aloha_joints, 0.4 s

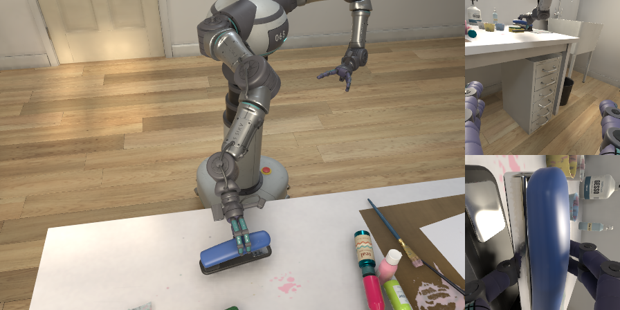R joints 95 23 -56 68 -25 40 72, 396 -587 813, 70 -57 -44, 34 -28 90, 24, tips 0 -16 94, 8 20 97, -8 19 97. L joints 104 44 20 105 45 -62 -71, 276 99 801, -1 -100 -7, -100 1 1, 83, tips 0 50 96, 8 -49 97, -8 -49 97. Torso joints 206. Camera 617 -933 1455, -42 59 -69, 81 59 1
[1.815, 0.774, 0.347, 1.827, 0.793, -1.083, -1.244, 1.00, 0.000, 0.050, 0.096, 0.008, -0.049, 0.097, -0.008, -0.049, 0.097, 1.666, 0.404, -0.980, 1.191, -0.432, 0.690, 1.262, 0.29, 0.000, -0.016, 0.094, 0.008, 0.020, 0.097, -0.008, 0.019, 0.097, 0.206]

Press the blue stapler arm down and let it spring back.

[1.815, 0.775, 0.347, 1.828, 0.793, -1.083, -1.244, 1.00, 0.000, 0.050, 0.096, 0.008, -0.049, 0.097, -0.008, -0.049, 0.097, 1.667, 0.239, -0.995, 1.290, -0.189, 0.408, 1.254, 0.12, 0.000, 0.016, 0.071, 0.008, -0.014, 0.078, -0.008, -0.014, 0.078, 0.206]
